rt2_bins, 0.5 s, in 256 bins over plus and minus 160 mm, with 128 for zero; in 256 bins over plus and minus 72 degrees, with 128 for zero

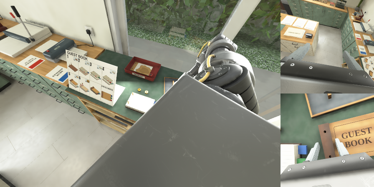R 226 -477 24, 22 -33 -92, -83 -55 0, 52. L 398 563 626, 79 26 -56, 31 -95 0, 110. Base. Head -46 56. Camera 99 -51 754, 39 -40 -83, -72 -69 0

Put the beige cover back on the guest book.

0 128 128 128 128 128 128 255 128 128 128 128 128 128 0 128 128 128 128 128
